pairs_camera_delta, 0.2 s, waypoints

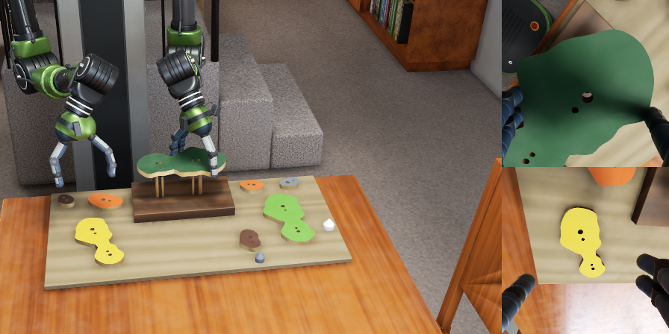R -383 19 1678, 13 95 26, 93 -21 29, 101, tips 0 -60 145, 12 59 146, -12 59 146. L -137 -15 1792, -5 85 53, 72 40 -57, 119, tips 0 68 147, 12 -67 148, -12 -69 147. Camera 1096, 4 -84 -54

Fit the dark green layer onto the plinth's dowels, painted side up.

R: thumb thumb_x=+0 thumb_y=+0 thumb_z=+0 index index_x=+0 index_y=+0 index_z=+0 middle middle_x=+0 middle_y=+0 middle_z=+0 | L: position x=+1 y=+5 z=+3 rotation rx=-0.6 ry=-0.1 rz=+0.4 grip=-14 thumb thumb_x=+0 thumb_y=-16 thumb_z=+3 index index_x=+0 index_y=+11 index_z=+3 middle middle_x=+0 middle_y=+14 middle_z=+3
